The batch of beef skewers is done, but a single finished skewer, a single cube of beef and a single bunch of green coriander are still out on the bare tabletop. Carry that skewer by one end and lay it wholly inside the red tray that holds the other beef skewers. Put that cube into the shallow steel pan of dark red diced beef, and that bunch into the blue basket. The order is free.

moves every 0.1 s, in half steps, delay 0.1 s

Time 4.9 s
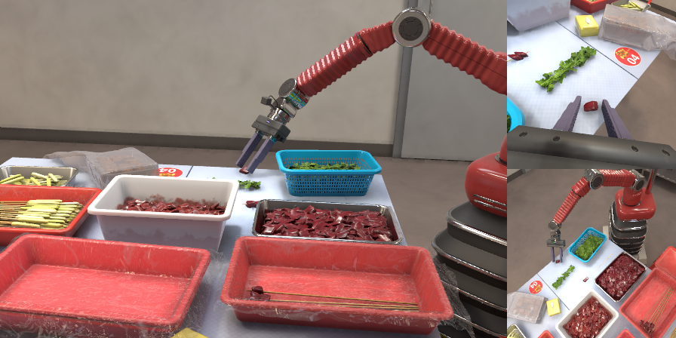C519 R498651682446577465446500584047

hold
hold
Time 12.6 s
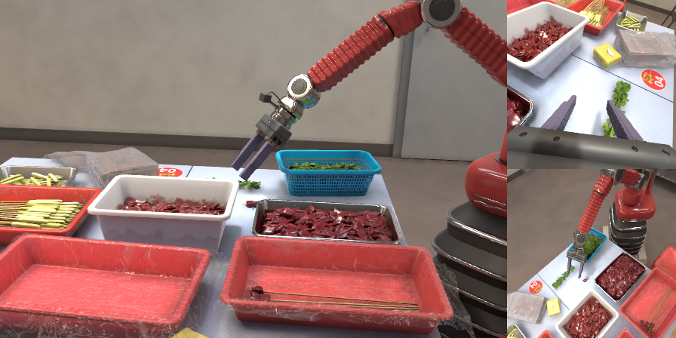C519 R494636634439577482472500596073

R455524586501522502500
R467526561501516502500
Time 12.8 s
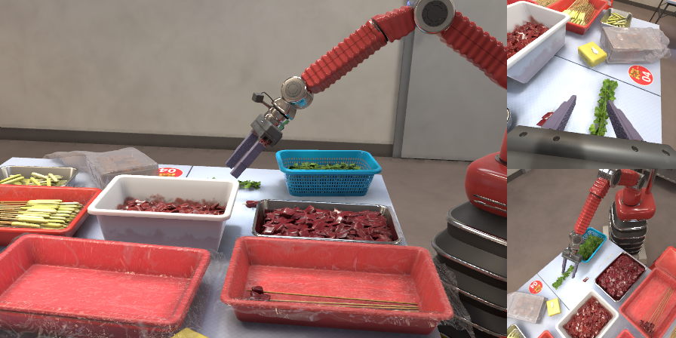C519 R489638643437577487481501598073

R480526536500510500500
R492514516500506500500
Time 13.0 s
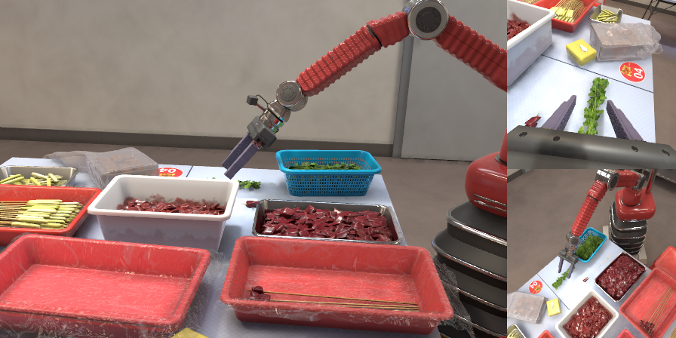C519 R486641649436577491486500599073

R499506507
hold
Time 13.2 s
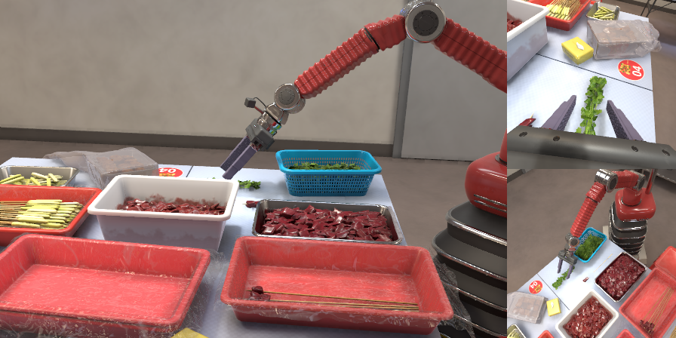C519 R485643650437577492488501599073

hold
hold
R498508501
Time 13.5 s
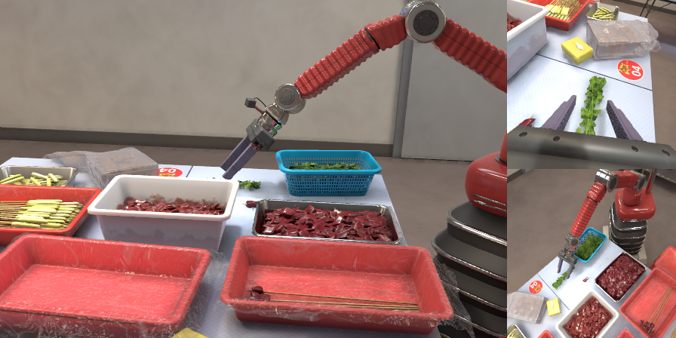C519 R485643650436577492488500599073

R497520503
R495532504
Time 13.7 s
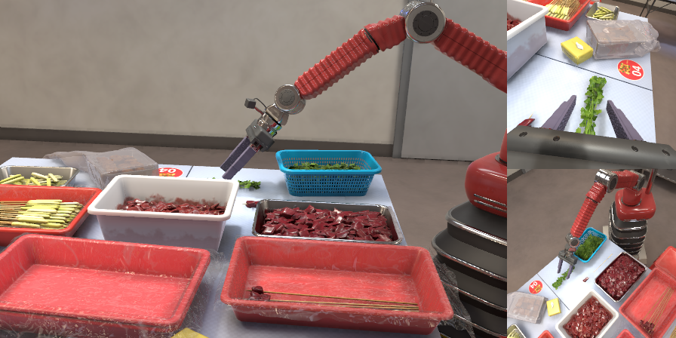C519 R485644650436577492488500599073

R496534502500500500475
R498530501
